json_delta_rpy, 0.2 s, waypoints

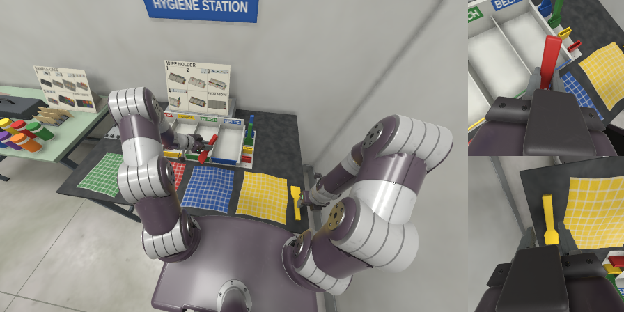R 290 -274 101, 7 -3 -100, -6 100 -3, 48. L 502 223 173, 52 -49 -70, -68 -73 1, 23. Base. Camera 14 12 808, 57 9 -82, 16 -99 0

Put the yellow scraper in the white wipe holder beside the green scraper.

{"right": {"position": {"x": -4.6, "y": 0.1, "z": -3.5}, "rotation": {"roll": 0.8, "pitch": 1.5, "yaw": -1.9}}, "left": {"position": {"x": 0.0, "y": 0.2, "z": 0.2}, "grip": 0.14}, "base": {"forward": 0.0, "left": 0.1, "turn_left": 0.0}}
